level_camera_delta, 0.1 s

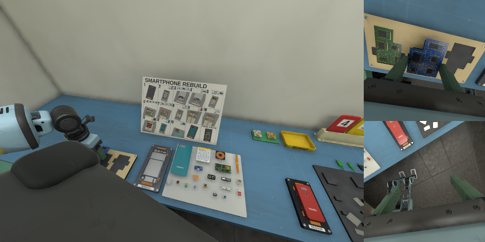R 458 239 -44, 0 100 0, 88 0 -48, 110. L -374 493 317, 0 100 0, 97 0 -23, 69. Base. Head 29 43. Camera 1380, 0 68 73, 100 0 0

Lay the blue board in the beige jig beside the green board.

R499500500 L499503499499500500496
